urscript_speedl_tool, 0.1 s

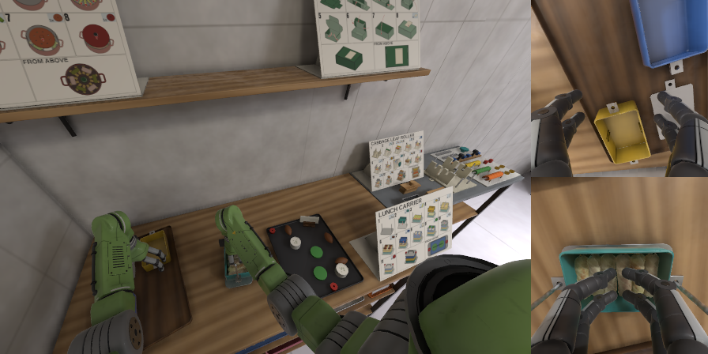R -119 781 412, 0 100 0, 19 0 -98, 7, tips 18 -11 147, 18 11 147, -18 11 147, -18 -11 146. L -451 737 349, 0 100 0, -98 0 -17, 106, tips 18 62 147, 18 -61 147, -18 -61 147, -18 61 147. Base. Camera 1688, 0 65 76, 100 0 0

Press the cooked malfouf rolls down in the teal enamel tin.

speedl(in_tool([-0.001, -0.062, 0.028, 0.00, 0.00, 0.00]), a=5) # right
rq_move(241) # right
set_thumb([0.000, 0.000, 0.000]) # right
set_index([0.000, 0.000, 0.000]) # right
set_middle([0.000, 0.000, 0.000]) # right
set_ring([0.000, 0.000, 0.000]) # right
speedl(in_tool([0.000, 0.000, 0.000, 0.00, 0.00, 0.00]), a=5) # left
rq_move(40) # left
set_thumb([0.000, 0.000, 0.000]) # left
set_index([0.000, 0.000, 0.000]) # left
set_middle([0.000, 0.000, 0.000]) # left
set_ring([0.000, 0.000, 0.000]) # left
set_base([0.000, 0.000, 0.00])
